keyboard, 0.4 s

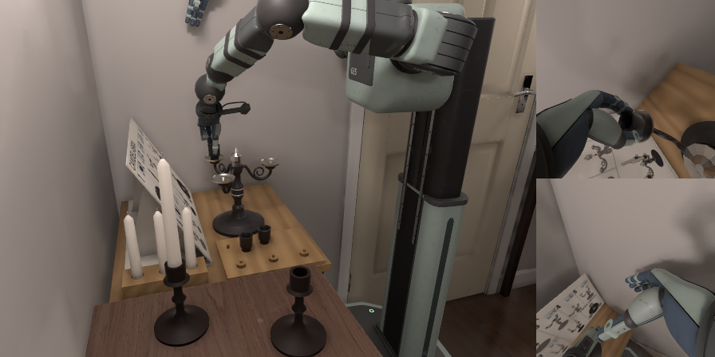R -196 -24 1071, -25 89 -39, -36 28 89, 81, tips 13 -10 103, 18 89 104, 3 90 105, -11 90 102. L -150 316 991, 1 100 0, 29 0 -96, 29, tips 12 -18 105, 20 -60 105, 7 -60 106, -9 -35 47. Base. Camera 515, 0 38 93, 100 1 0

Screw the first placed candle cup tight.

R> s1 L> s1 q48 z8 thumb 0 3 0 index 0 -5 0 middle -1 -3 -1 ring 1 1 7
